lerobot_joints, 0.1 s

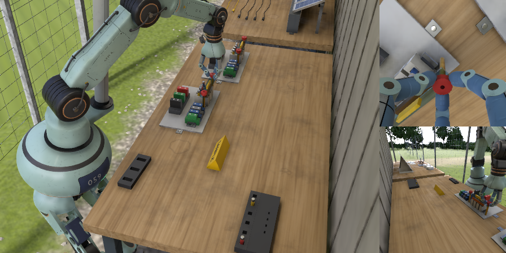R joints -74 39 73 -11 65 44, 163 578 96, 1 0 -100, 83 56 1, 19, tips 0 -17 146, 14 9 146, -16 8 146. Torso joints 228. Base. Camera 929 -682 935, -46 65 -60, 82 57 0
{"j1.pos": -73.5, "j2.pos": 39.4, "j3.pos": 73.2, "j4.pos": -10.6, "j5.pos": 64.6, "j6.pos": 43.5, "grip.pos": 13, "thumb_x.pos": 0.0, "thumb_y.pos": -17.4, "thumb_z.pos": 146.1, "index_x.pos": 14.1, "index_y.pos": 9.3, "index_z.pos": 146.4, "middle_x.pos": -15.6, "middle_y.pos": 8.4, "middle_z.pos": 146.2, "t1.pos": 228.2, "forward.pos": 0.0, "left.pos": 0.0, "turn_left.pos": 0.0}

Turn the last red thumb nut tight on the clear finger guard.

{"j1.pos": -73.4, "j2.pos": 39.2, "j3.pos": 73.6, "j4.pos": -10.5, "j5.pos": 64.2, "j6.pos": 70.4, "grip.pos": 3, "thumb_x.pos": 0.0, "thumb_y.pos": -5.6, "thumb_z.pos": 140.4, "index_x.pos": -2.3, "index_y.pos": 0.5, "index_z.pos": 137.4, "middle_x.pos": -1.0, "middle_y.pos": -1.0, "middle_z.pos": 138.0, "t1.pos": 228.2, "forward.pos": 0.2, "left.pos": -0.1, "turn_left.pos": 0.0}
